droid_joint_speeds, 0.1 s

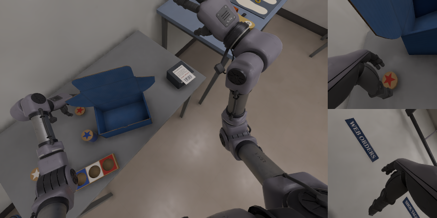R joints 27 14 134 35 -62 -20, 574 -215 472, 85 20 -48, 34 48 81, 96, tips 15 -12 123, 26 105 124, 5 106 125, -16 106 122, -40 102 103. L joints 37 17 63 43 -78 -53, 628 342 53, 0 0 -100, -71 71 0, 68, tips 15 -5 124, 24 -88 126, 5 -88 126, -11 -40 66, -27 -37 59. Torso joints 471. Base. Camera 213 -18 758, 34 -11 -93, -31 -95 0

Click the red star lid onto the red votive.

[0.00, 0.01, 0.00, 0.00, 0.00, 0.01, 0.00, 0.000, 0.000, 0.000, 0.000, 0.000, 0.000, 0.000, 0.000, 0.000, 0.000, 0.000, 0.000, 0.000, 0.000, 0.000, 0.00, -0.03, -0.31, 0.04, 0.21, -0.25, 0.32, 0.000, -0.035, 0.000, 0.000, 0.000, 0.000, 0.000, 0.027, -0.005, 0.000, 0.000, 0.000, 0.000, 0.000, 0.000, 0.000, 0.000, 0.000, 0.00]
